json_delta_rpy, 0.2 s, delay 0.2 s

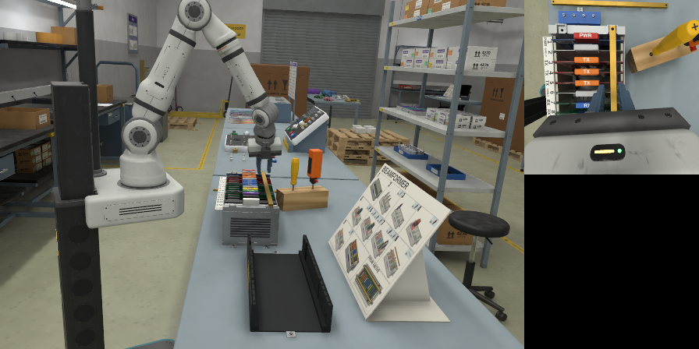R 466 -65 173, 21 35 -91, 93 -35 8, 24. Base. Camera -250 -1379 549, 46 85 -26, 88 -46 5

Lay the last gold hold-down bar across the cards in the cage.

{"arm": {"position": {"x": 0.0, "y": 32.2, "z": 4.8}, "rotation": {"roll": -2.4, "pitch": 0.1, "yaw": 7.9}}}
